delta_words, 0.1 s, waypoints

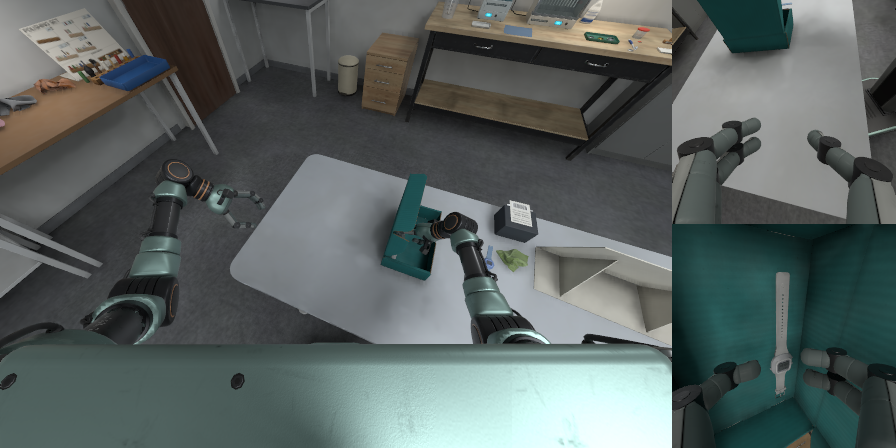R 278 763 427, -37 87 33, -86 -46 25, 39, tips 0 -31 132, 12 24 131, -12 26 131. L -260 597 414, 69 73 -1, -26 23 -94, 49, tips 0 34 146, 12 -33 147, -12 -32 147. Base. Head 0 57. Camera 820, 0 84 54, 100 0 0

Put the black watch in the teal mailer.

R right 20 up 40 near 10 tipaway 0 close 8t500508498i500498500m500496499 L near 1 ccw 1 open 1t500500500i500500500m500500500 B500500500 E498500
